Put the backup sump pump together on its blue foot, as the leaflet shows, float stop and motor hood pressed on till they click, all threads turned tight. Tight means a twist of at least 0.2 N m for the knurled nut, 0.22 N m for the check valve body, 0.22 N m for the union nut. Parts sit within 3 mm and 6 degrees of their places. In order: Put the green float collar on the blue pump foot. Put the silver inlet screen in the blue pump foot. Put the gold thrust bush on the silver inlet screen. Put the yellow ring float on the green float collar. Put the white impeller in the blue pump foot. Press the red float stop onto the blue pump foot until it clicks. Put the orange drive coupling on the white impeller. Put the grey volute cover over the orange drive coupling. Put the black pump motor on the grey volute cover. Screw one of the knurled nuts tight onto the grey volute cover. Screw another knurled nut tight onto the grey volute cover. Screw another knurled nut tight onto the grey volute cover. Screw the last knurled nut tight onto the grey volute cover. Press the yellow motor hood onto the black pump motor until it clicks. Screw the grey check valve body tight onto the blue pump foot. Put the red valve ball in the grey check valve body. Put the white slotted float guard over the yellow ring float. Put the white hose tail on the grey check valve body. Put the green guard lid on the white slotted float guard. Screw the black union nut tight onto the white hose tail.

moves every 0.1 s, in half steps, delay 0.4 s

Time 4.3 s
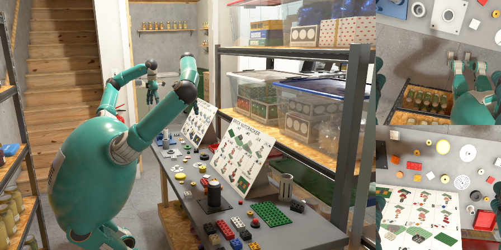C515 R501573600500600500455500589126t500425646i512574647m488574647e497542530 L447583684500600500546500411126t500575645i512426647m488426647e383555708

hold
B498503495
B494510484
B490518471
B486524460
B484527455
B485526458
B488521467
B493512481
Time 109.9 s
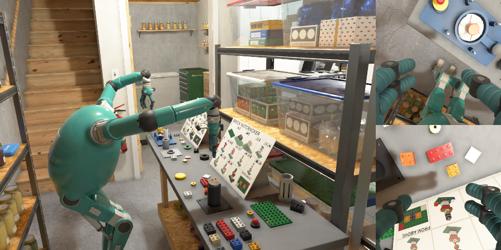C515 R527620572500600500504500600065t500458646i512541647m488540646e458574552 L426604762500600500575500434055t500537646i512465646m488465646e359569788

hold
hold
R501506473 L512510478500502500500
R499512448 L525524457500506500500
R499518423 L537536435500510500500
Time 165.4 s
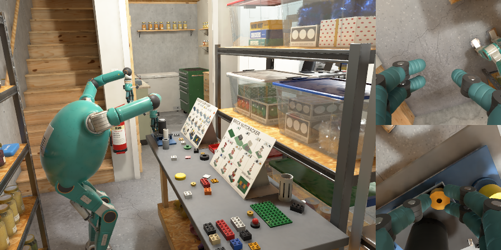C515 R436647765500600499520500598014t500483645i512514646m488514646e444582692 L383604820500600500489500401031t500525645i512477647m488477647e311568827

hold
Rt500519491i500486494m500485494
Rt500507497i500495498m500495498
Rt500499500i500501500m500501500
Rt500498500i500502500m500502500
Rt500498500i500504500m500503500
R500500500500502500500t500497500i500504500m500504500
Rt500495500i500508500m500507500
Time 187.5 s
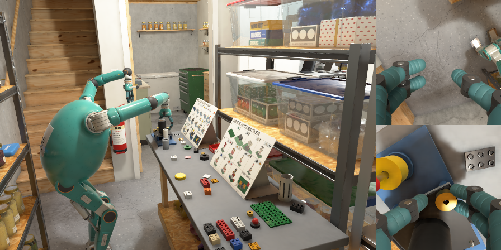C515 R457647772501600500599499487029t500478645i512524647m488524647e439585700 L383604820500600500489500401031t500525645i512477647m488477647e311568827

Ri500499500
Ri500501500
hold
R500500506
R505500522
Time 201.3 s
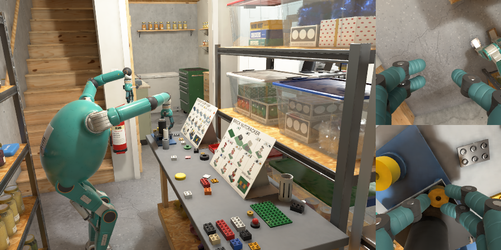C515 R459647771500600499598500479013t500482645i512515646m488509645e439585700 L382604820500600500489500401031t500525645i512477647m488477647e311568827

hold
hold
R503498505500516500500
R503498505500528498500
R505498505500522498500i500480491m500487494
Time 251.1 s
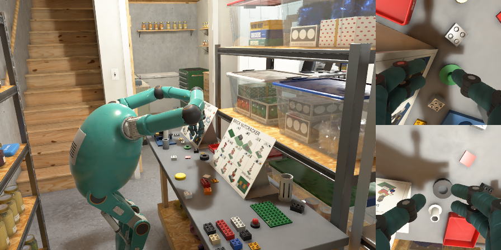C515 R514621649500600501453499588030t500476646i512523647m488523646e503576578 L511637698499600500420499441031t500525645i512477647m488477647e450576745

R537496450500506498500 L514538460498508500500
R525498465 L506532483
R515498483 L503518497
L500506500500500498500
R500500500
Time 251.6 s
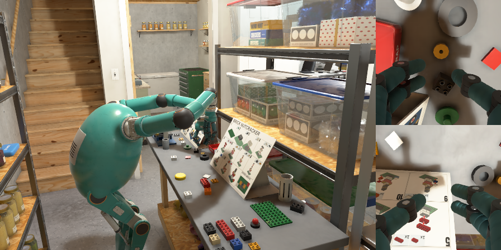C515 R530619628500600501462499592030t500476646i512523647m488523646e494577565 L518647676499600500411499454031t500525645i512477647m488477647e457585721

L500500500
hold
L499506496
L496514493
L496524493
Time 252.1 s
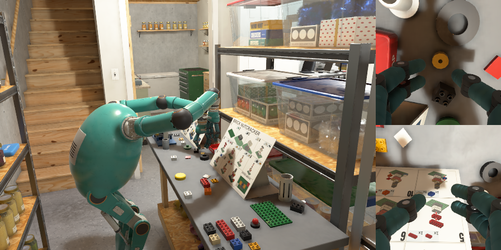C515 R532619625500600501462499593030t500476646i512523647m488523646e492577563 L519650675500600500411500454031t500525645i512477647m488477647e458588719

L497532495
L499532498
L500528500
L500522502
L500514500
L500506500
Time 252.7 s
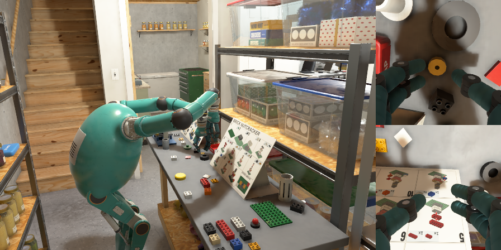C515 R532619625500600501462499593030t500476646i512523647m488523646e492577563 L518655674500600500411500454031t500525645i512477647m488477647e458590718

hold
hold
hold
Lt500495500i500505500m500505500
hold
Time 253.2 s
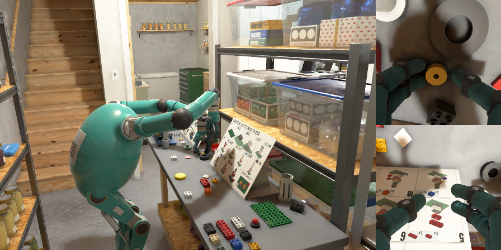C515 R532619625500600501462499593030t500476646i512523647m488523646e492577563 L518660674500600500411500454031t500525645i512477647m488477647e458593718

Lt500495500i500505500m500505500
Lt500495500i500505500m500505500
Lt500495500i500505500m500505500
Lt500498500i500506500m500506500
Lt500498499i500502499m500502499
L500502500t500495498i500504498m500504498
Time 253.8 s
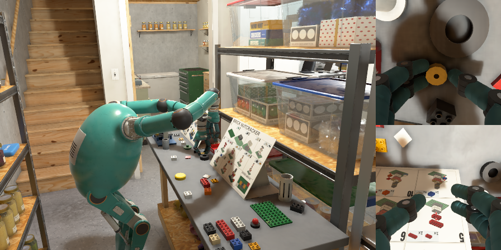C515 R532619625500600501462499593030t500476646i512523647m488523646e492577563 L518660674500600500411500454022t500520645i512481647m488481647e458593718

Lt500491496i500506497m500505497
Lt500490497m500506498
L500494500i500506498
L499480504
L490466514t500492497m500507498
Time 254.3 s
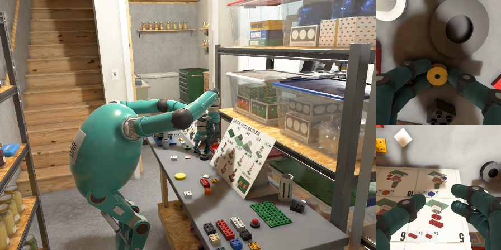C515 R532619625500600501462499593030t500476646i512523647m488523646e492577563 L518660674500600500411500454018t500519646i512483647m488484647e458593718

L475456535
L461454558500498502500e487454583
L450460574e477452597
L444464581500498502500
L442468582500496502500
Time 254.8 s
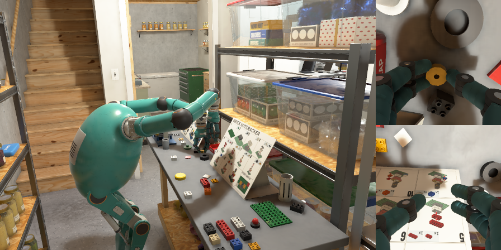C515 R532619625500600501462499593030t500476646i512523647m488523646e492577563 L516655676500600500411500454016t500517645i512484646m488484647e458591721

L442470582
L442470582500498502500
L442470582500498502500
L442472584500496502500
L442474584e434476572
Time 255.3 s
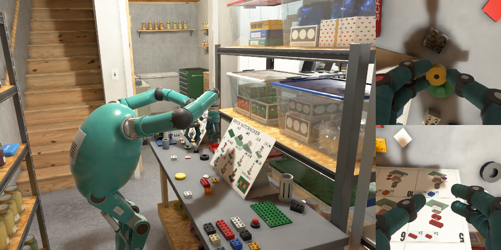C515 R532619625500600501462499593030t500476646i512523647m488523646e492576563 L502645697500600500412500452016t500517645i512484646m488484647e450579747

L442476584500498502500
L442476584500498502500
L440478584
L442482584502496500500
L442488584e415494549
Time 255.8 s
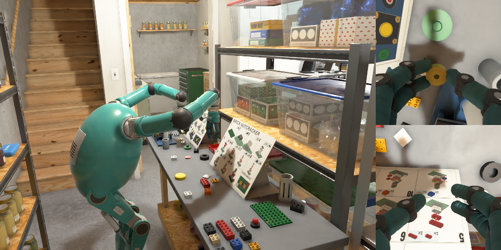C515 R532619625500600501462499593030t500476646i512523647m488523646e492577563 L486637719500600499413500450016t500517645i512484646m488484647e434573770

L448502576500498502500e422498540
L461528556500498502500
L477546535
L490542514
L497530503
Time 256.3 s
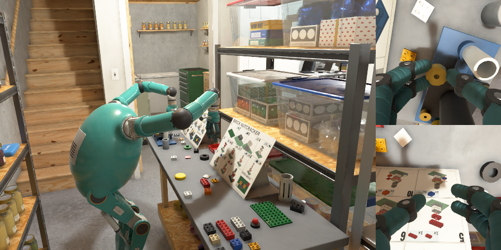C515 R532619625500600501462499593030t500476646i512523647m488523646e492576563 L470633742501600500415500448016t500517645i512484646m488484647e411571786

hold
hold
hold
L500502498
L500506498504500499500
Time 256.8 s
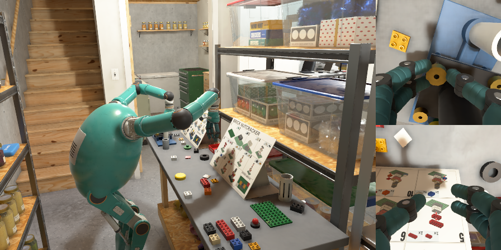C515 R532619625500600501462499593030t500476646i512523647m488523646e492577563 L465642749500600499415499447016t500517645i512484646m488484647e403575791

L500510498507500498500
L500510498
L500510500
L498510500
L498510500
L500508500
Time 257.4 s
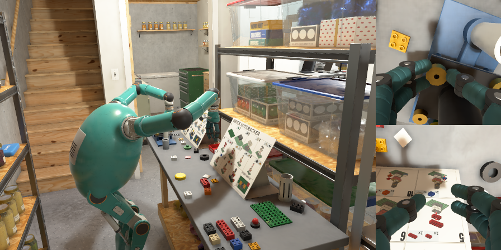C515 R532619625500600501462499593030t500476646i512523647m488523646e492577563 L465643748501600502415502447016t500517645i512484646m488484647e404575790

L500508500
L500500500
hold
hold
hold
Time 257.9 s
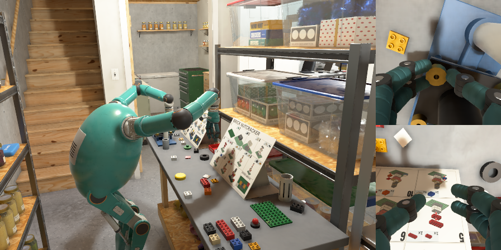C515 R532619625500600501462499593030t500476646i512523647m488523646e492577563 L465646748501600503415502447016t500517645i512484646m488484647e405576791

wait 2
Lt500494498i500504499m500506498
Lt500498499i500502499m500502499
Lt500501500i500499500m500499500
Lt500502500i500498500m500498500
Lt500503500i500497500m500497500
Lt500503500i500497500m500497500
Li500497500
Lt500501500m500498500
hold
L501502502498500501500t500501500
L501504504494500500500
L487504511
L471500515
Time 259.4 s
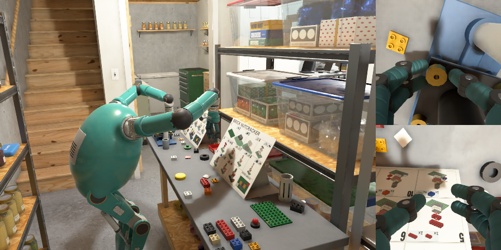C515 R532619625500600501462499593030t500476646i512523647m488523646e492577563 L465646748501600502415502447025t500521645i512480647m488479647e405576791

L482500499
L502500478500500502500
L515502465i500507499
L523500465i500509498
L531500483m500504499
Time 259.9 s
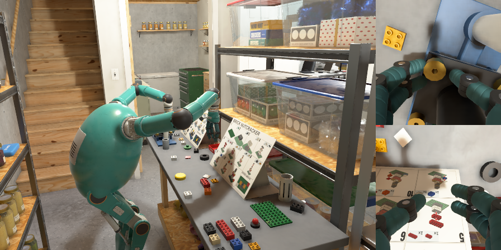C515 R532619625500600501462499593030t500476646i512523647m488523646e492577563 L463646751501600500415501447028t500522645i512476647m488479647e400577792

L535500507i500501499m500507498
L518500525i500499500
L496500534m500501500
L480500538e466494512
L475502541t500495499
